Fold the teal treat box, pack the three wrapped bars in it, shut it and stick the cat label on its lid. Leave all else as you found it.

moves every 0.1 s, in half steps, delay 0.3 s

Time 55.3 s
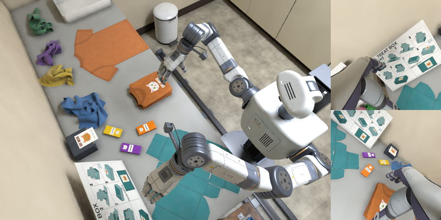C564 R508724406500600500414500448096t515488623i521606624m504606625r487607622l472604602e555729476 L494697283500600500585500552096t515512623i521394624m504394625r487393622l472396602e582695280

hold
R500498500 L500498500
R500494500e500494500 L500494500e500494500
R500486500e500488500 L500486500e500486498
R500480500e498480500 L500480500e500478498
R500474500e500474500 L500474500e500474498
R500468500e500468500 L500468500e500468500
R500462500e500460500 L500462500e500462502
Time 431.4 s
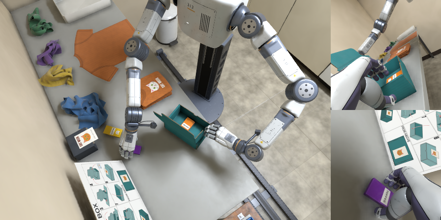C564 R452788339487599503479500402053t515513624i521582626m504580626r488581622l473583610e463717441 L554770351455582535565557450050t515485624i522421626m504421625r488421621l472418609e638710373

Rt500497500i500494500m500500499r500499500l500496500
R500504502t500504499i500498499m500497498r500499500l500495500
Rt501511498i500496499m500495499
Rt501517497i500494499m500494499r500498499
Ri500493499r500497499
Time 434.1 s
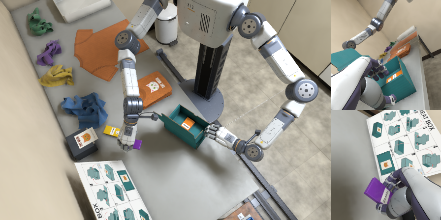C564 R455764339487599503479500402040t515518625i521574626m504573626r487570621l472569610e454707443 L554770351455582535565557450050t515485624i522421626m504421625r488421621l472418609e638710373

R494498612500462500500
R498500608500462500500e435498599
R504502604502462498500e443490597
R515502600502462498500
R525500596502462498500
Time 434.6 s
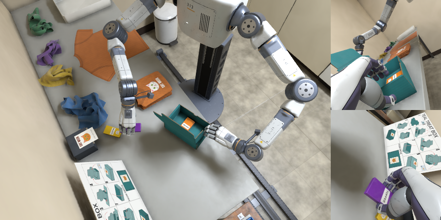C564 R454764365485599498510499401040t515518625i521574626m504573626r487570621l472569610e433710468 L554770352455582535565557450050t515485624i522421626m504421625r488421621l472418609e638710373

R543500591502462500500
R557500579500462500500
R571500571500462498500
R577500561502462498500
R583500543502462500500e498494498
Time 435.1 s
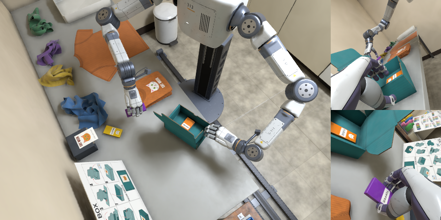C564 R463764389487599493543500410040t515518625i521574626m504573626r487570621l472569610e425709488 L554770352455582535565557450050t515485624i522421626m504421625r488421621l472418609e638710373

R590500523500464500500
R596500495500468498500
R598500473502474498500
R591500453500484500500
R585500441500492500500
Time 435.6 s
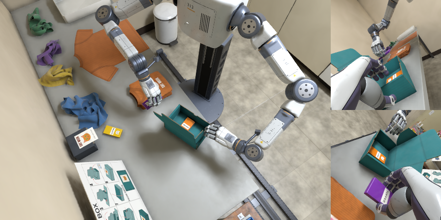C564 R486764398490599490571500429040t515518625i521574626m504573626r487570621l472569610e426710485 L554770352455582535565557450050t515485624i522421626m504421625r488421621l472418609e638710373

R583500435500494500500
R581498433500496500500
R579498433498496500500e559500417
R577502435498496500500
R565524445t501515497m500492497
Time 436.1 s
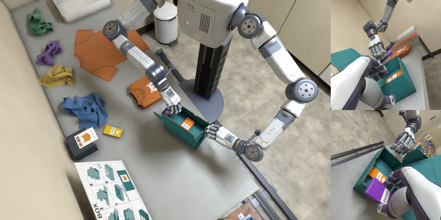C564 R509764382491599490577500436040t515518625i521574626m504573626r487570621l472569610e439714462 L554770351455582535565557450050t515485624i522421626m504421625r488421621l472418609e638710373

R547548461
R522570480
R506578496
R498564502
R498540502t500511498i500494499m500494498
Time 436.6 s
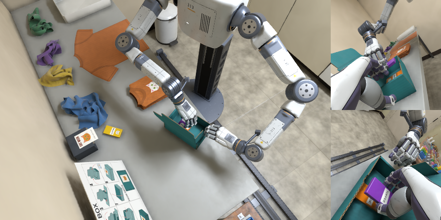C564 R524773370491599489578500438040t516518624i521574626m504573626r487570621l472569610e453718449 L555770351455582535565557450050t515485624i522421626m504421625r488421621l472418609e638710373

R500520500500498500500t500504500i500498500m500498500
Rt500499500i500501500m500501500r500501500l500501500
R498502500500500500500t500497500i500503500m500503500r500504500l500504500
Rt500496500i500505500m500505500r500506500l500506500
Rt499493500i500508500m500508500r500513500l501513500
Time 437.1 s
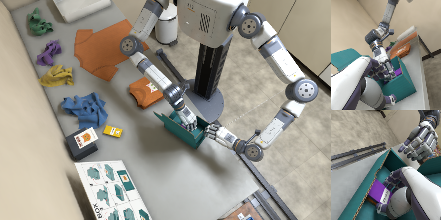C564 R524783370491599489579500439042t516517625i521574626m504574626r487569621l472569610e456723450 L555770351455582535565557450050t515485624i522421626m504421625r488421621l472418609e638710373

Rt499496500i500506500
Rr500506500l500508499
hold
Rt500501500
hold
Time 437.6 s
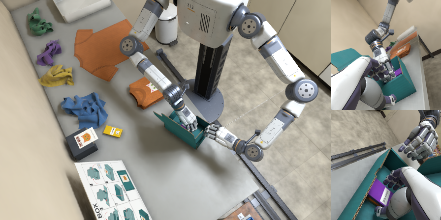C564 R524783370491599489579500438057t515511625i521582626m504582626r487583621l473583610e456723450 L555770351455582535565557450050t515485624i522421626m504421625r488421621l472418609e638710373

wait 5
R500456500
R500414500
R500406500e478452486
R496424506t500494500i500506500m500506500r500506500l500505500e478458492
R468456528500502500500l501504500e460476523
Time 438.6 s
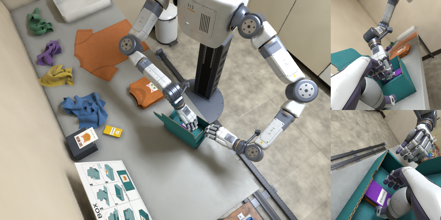C564 R524774370491599489579500438056t515512625i521583626m504582626r487583621l472585609e453719450 L554770351455582535565557450050t515485624i522421626m504421625r488421621l472418609e638710373

R435486553500504500500
R419500567
R417502571502504500500
R419502569502504500500
R421502567502504500500
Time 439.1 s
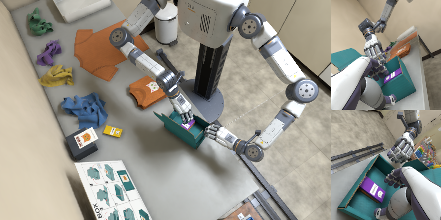C564 R513764379491599488578500437067t515506625i521588626m504588626r487588621l473589609e441714459 L554770351455582535565557450050t515485624i522421626m504421625r488421621l472418609e638710373

R417502561500508500500
R411502553500514500500e459480585
R407500535502522500500
R406500513502530500500
R412502489500534500500
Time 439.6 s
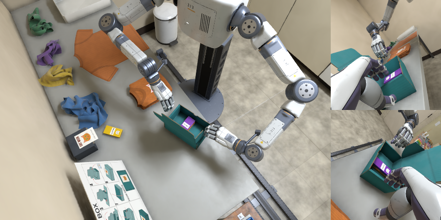C564 R490764397490599489573499431068t515506625i521588626m504588626r487588621l473589609e427711483 L554770351455582535565557450050t515485624i522421626m504421625r488421621l472418609e638710373

R418502469500536500500
R427500451502538500500
R431500441500538500500
R435500437500536502500
R437500439500536502500
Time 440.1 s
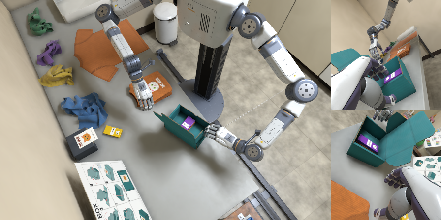C564 R467764393488599494548500412068t515506625i521588626m504588626r487588621l473589609e424709490 L554770352455582535565557450050t515485624i522421626m504421625r488421621l472418609e638710373

R437498441500538502500e511496460
R439500445500538500500
R441500451498536500500
R441500455498536502500
R441500457500538502500
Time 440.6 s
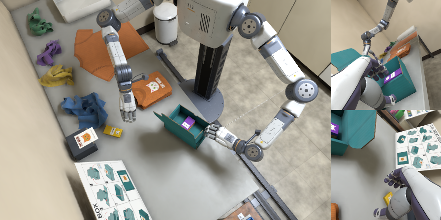C564 R449764377487599499515501401068t515506625i521588626m504588626r487588621l473589609e427709480 L554770351455582535565557450050t515485624i522421626m504421625r488421621l472418609e638710373

R441498457500538502500
R441500457500536502500
R443506461500534500500
R460534475498522500500e518506472
R480558494
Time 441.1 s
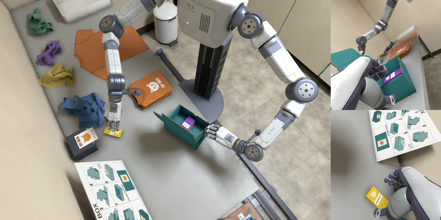C564 R433764365487599503480501402068t515506625i521588626m504588626r487588621l473589609e432710470 L554770351455582535565557450050t515485624i522421626m504421625r488421621l472418609e638710373

R494548504500500502500
hold
R500500500
hold
R500506500
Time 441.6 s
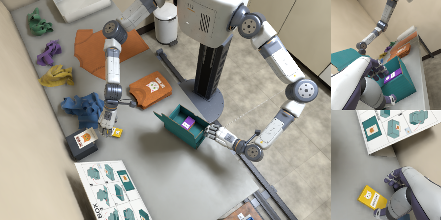C564 R427773363487599504471500404068t515506625i521588626m504588626r487589621l473589609e436713466 L554770351455582535565557450050t515485624i522421626m504421625r488421621l472418609e638710373

R494540504
R488574506
R488574506
R492552504
R496524502
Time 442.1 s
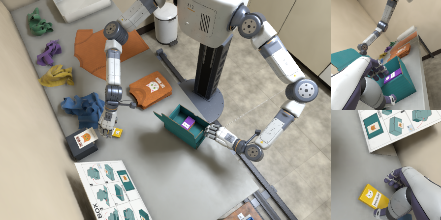C564 R426781363487599504471500404068t515506625i521588626m504588626r487589621l473589609e437716466 L554770351455582535565557450050t515485624i522421626m504421625r488421621l472418609e638710373

hold
R500502500
Rt500505500i500495500m500494500r500493500l500496500
R500502500t500511500i500490500m500488500r500487500l500487500
Rt500511500i500489500m500488500r500488500l499488500
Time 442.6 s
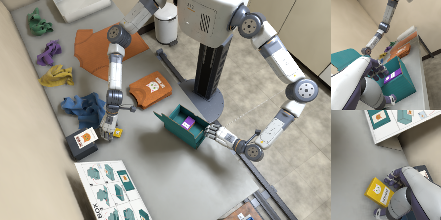C564 R425788364487599504471500404068t515506625i521589626m504588626r487589621l473589609e439719465 L555770352455582535565557450050t515485624i522421626m504421625r488421621l472418609e638710373

Rt500510500i500489500m500488500r500489500l499490500
Rt500509500i500489500m500494500r500495500
Rt500501499i500500499m500499499l500499500
Rt500507498i500501499m500498498
Rt500513497i500499499m501497498
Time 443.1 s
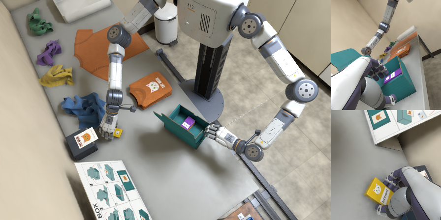C564 R425788364487599504471500404045t515516625i521576626m504575626r487573621l472573609e439719465 L555770351455582535565557450050t515485624i522421626m504421625r488421621l472418609e638710373

Ri500497500
Rt499514498i500494500m500493499l500498500
Rm500492499
hold
Ri500494499
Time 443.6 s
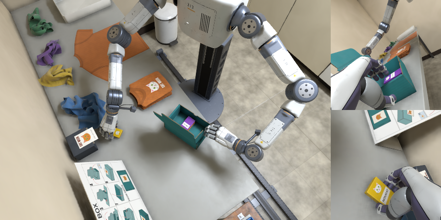C564 R425788364487599504471500404043t516518624i521577625m504575626r487574621l472573609e439719465 L555770351455582535565557450050t515485624i522421626m504421625r488421621l472418609e638710373

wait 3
R500498500
R502482500
R504460498
R508434496e480470504
R512420496e478462504
R512412496
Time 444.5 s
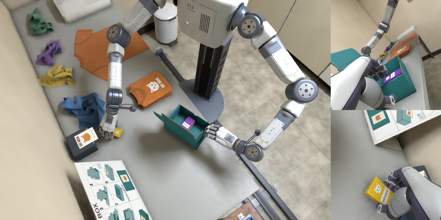C564 R425784364487599504471500404043t516518624i521576625m504575626r487574621l472572609e438718466 L554770351455582535565557450050t515485624i522421626m504421625r488421621l472418609e638710373

R512418496
R506450498
R502482498
hold
hold
